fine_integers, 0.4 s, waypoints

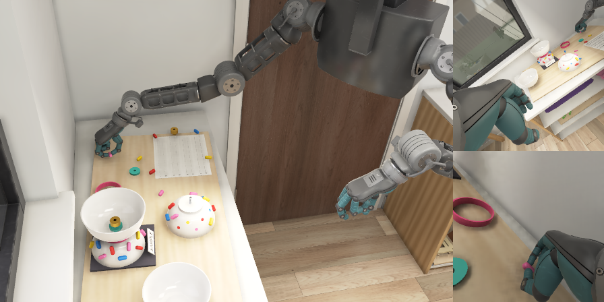R 571 -658 29, 0 0 -100, 91 -41 0, 1, tips 17 34 106, 18 56 108, 7 44 68, -10 41 60. L 518 242 313, 0 0 -100, -77 64 0, 40, tips 15 -19 125, 23 -74 125, 6 -74 125, -10 -40 66. Base. Camera 1408 492 1183, -62 -46 -63, -62 78 4
57080,-65830,2894,-26408,-17006,-67,105,1728,3405,10635,1848,5642,10806,656,4378,6829,-985,4090,5993,51830,24168,31318,-13258,28466,3,4010,1469,-1918,12462,2327,-7406,12542,606,-7449,12482,-1019,-4026,6618,0,0,0

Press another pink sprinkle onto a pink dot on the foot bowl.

57084,-65803,2501,-26435,-17022,-19,0,1728,3507,10634,1848,5341,10612,658,4374,7095,-985,4088,6280,51800,24170,31345,-13261,28472,-1,3981,1468,-1948,12393,2325,-7426,12545,603,-7468,12487,-1032,-4030,6572,-3,10,0
